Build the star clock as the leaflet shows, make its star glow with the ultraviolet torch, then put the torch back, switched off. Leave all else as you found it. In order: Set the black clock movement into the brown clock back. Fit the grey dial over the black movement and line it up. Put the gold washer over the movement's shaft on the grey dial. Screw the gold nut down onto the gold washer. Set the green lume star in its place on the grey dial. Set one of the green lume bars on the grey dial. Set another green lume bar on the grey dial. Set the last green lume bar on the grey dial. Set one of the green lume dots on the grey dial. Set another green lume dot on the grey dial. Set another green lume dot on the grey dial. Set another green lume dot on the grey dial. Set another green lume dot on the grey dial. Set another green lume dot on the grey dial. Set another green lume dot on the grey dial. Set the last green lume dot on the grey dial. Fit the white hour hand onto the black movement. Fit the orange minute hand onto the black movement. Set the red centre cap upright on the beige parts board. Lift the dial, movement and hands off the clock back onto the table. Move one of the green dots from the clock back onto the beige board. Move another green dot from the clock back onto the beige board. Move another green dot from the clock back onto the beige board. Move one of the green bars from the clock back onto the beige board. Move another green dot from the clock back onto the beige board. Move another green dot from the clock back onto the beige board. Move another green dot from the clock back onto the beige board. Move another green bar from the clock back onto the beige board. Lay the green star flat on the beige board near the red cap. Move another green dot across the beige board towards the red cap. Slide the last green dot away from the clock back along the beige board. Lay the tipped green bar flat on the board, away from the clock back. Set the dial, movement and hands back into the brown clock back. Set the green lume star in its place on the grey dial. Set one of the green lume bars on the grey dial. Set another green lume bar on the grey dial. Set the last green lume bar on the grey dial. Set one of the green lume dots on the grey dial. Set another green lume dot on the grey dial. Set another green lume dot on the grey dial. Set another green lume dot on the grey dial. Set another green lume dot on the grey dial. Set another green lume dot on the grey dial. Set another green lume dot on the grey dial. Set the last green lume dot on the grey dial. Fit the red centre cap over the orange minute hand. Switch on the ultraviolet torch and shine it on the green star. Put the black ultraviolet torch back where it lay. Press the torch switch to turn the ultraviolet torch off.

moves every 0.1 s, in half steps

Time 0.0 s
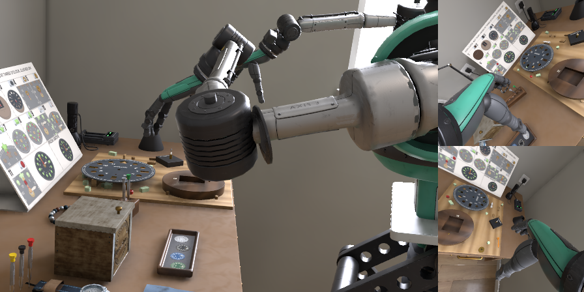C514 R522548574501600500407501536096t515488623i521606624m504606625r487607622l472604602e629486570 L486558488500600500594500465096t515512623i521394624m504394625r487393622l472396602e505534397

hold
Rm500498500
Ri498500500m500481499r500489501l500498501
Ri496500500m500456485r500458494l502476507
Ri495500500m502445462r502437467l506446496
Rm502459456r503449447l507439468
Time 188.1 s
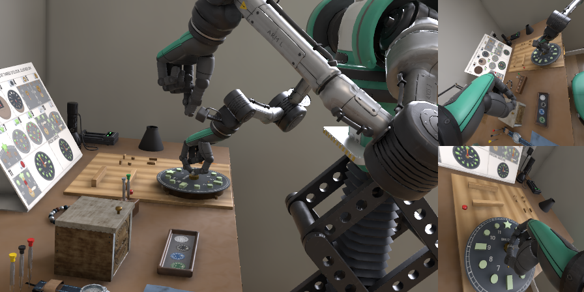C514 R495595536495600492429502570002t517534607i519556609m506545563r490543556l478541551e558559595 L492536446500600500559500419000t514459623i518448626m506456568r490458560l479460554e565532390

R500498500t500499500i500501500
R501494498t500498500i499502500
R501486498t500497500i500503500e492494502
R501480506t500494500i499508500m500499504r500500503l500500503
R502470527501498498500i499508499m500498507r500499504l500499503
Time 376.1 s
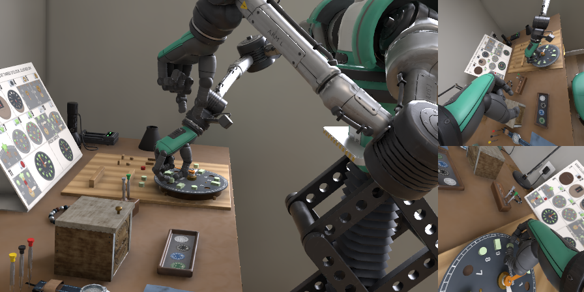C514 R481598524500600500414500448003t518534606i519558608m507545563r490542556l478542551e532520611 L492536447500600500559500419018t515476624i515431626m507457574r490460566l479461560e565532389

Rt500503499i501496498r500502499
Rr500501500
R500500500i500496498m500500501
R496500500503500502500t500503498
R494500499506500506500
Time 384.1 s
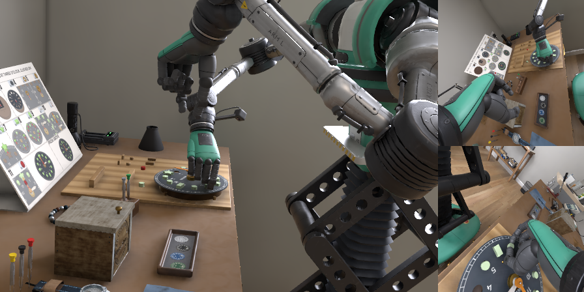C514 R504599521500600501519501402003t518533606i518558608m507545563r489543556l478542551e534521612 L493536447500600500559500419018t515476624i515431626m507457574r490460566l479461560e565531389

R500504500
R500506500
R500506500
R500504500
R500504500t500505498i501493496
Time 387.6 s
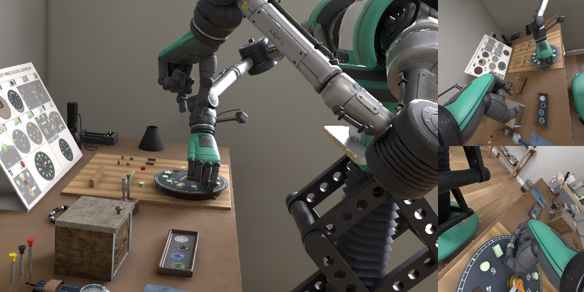C514 R504600520498600502519502402003t518533607i519557607m507545563r489543556l478542551e533522612 L493536447500600500559500419018t515476624i515431626m507457574r490460566l479461560e565531389

R500506500t499500500i500499500
R500504500t500499500i500501500
R500502500t500498500i500502500
R500498500t500497500i500503500
R500492500t500496501i500504501
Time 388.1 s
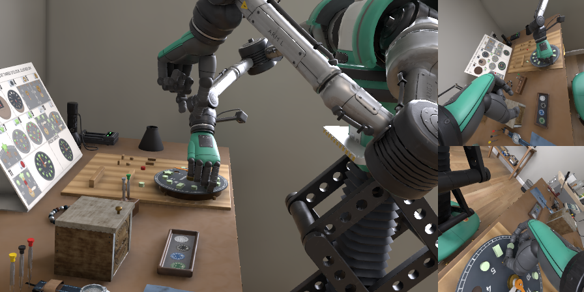C514 R504599520498600503519503402007t518530607i519560607m507545563r489543556l478542551e533522612 L492536447500600500559500419018t515476624i515431626m507457574r490460566l479461560e565531389

R500486500t499495500i499507500m500499504r500500503l501498502
R501478503500498500500t499498500i499506501m500498507r500499504l500499503
R494462517500488500500m500499509r500498507l501498506
R485450540501474498500l500500504
R474460569501456498500m499501504r500501503l500500502
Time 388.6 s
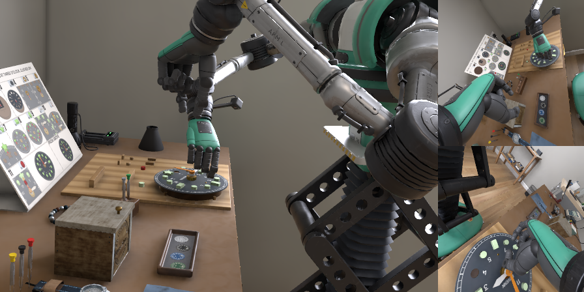C514 R502591526498600503531503405012t517527607i518566608m507543572r490541563l478540557e534519614 L493536447500600500559500419018t515476624i515431626m507457574r490460566l479461560e565531389

R467478592499442497500r500500502l500500502e500482507
R463494602499434497500i499500500m500500502r500500502e494486501
R462504603499432497500m500500501e486494492
R462516603499432497500r500500502l501500501e481502481
R463526602501432498500r500499501e477504476
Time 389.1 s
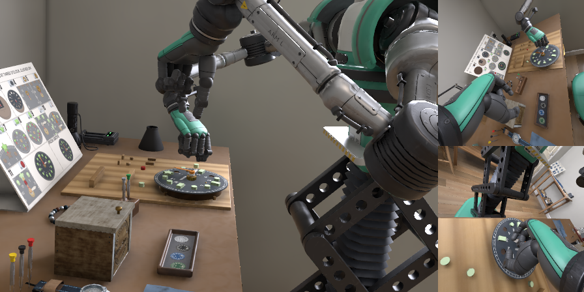C514 R492591552498600499579501438012t517527607i517566608m506543574r490541566l478540559e533516614 L492535447500600500559500419018t515476624i515431626m507457574r490460566l479461560e565532389

R466536597501434498500e472508469
R469546589502436497500l500499501
R476546565504446498500
R487542537503462499500
R495526516502480501500
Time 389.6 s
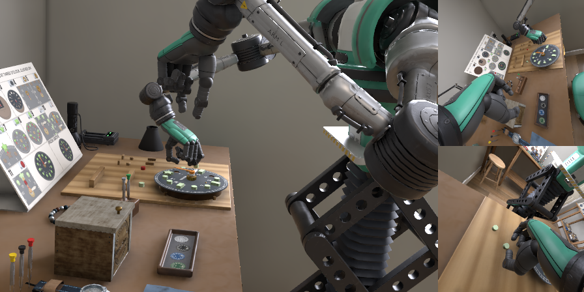C514 R486602569500600499598499479012t517527607i517566608m506543574r490540566l478539560e527520606 L492536447500600500559500419018t515476624i515431626m507457574r490460566l479461560e565532389

R499510506502492501500
hold
hold
R503508499t500503500i500497500
R504516500t500505500i501495500
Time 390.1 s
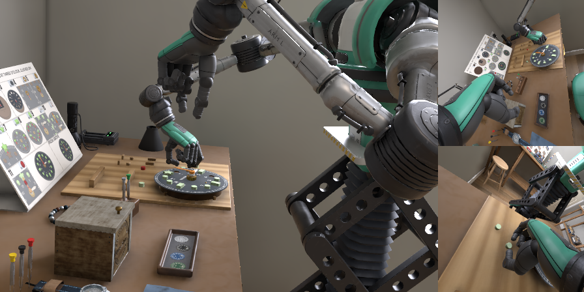C514 R487603569500600500598500481010t517529607i517565608m506543574r490540566l478539560e527520605 L493536447500600500559500419018t515476624i515431626m507457574r490460566l479461560e565532389

R503516502i501495500
R502508501i501494500
R500504500t500502500i500495500
Ri500495500
Rt500498499i500499499
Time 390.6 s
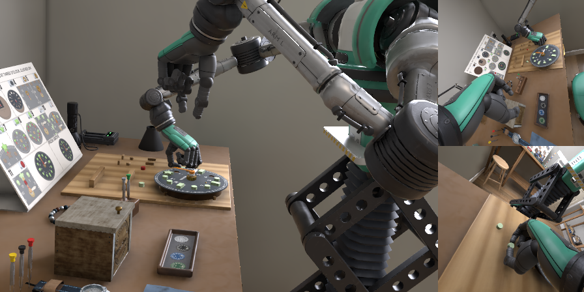C514 R487605569500600500598500481003t517532607i518558609m506543574r490540566l478539560e527521604 L493536447500600500559500419018t515476624i515431626m507457574r490460566l479461560e565532389

Rt501502498i501496498m500500499r500500499l501500499
R500496500t501506496i501493496m500500497r500500497l501500497
R502488497500498500500t501509496i501492495
R505470480500486500500m500500497r500500497l501501497
R511456460500468500500t501509496i502490495m500500497r500500497l501501497
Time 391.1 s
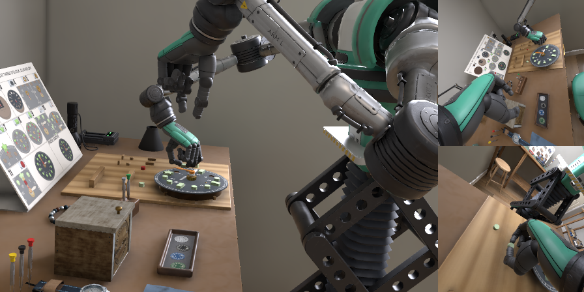C514 R488601567500600500599500487002t518533606i518558608m506544570r490540563l479539556e526520605 L493536447500600500559500419018t515476624i515431626m507457574r490460566l479461560e565532389

R515456430500446500500t500509496m500500497e471480470
R520470414502432501500m500500497r500500497l500500498e462486451
R517492426503438499500m500500497r500501497l500500498e466498448
R512510454501454498500e479506459
R506512478498476499500m500500497r500501498l500501498
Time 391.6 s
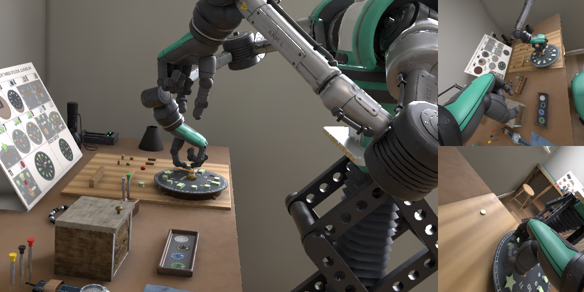C514 R491598550500600500594500535002t518534606i518558608m506544566r490540558l479540553e519518595 L492536447500600500559500419018t515476624i515431626m507457574r490460566l479461560e565532389

R501504494500492500500
hold
Rm500501498r500501499l500501499
hold
R500502500498500499500
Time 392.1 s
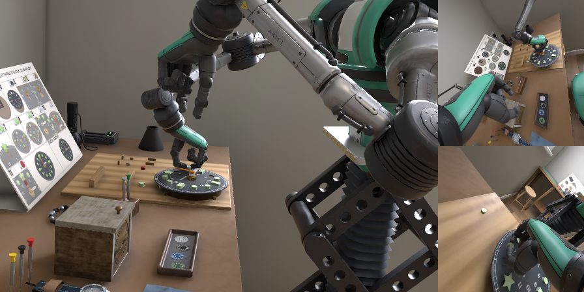C514 R491598550500600500593500536002t518534606i518558608m506545563r490541557l478541551e519519594 L493536447500600500559500419018t515476624i515431626m507457574r490460566l479461560e565532389

R502506501497500498500r500501499
hold
R500504500
R500502500
R500504500
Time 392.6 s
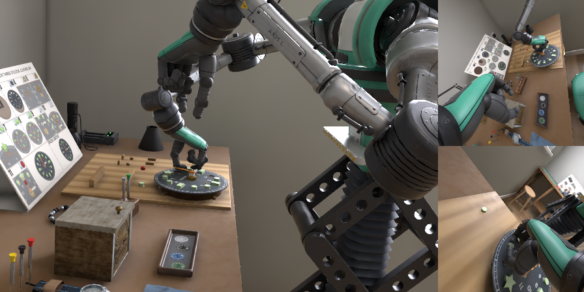C514 R492599550501600499593499536002t518534606i518558608m506545563r490542556l478542551e519519594 L493536447500600500559500419018t515476624i515431626m507457574r490460566l479461560e565532389

R500506500
R500506500
R500506500
hold
hold
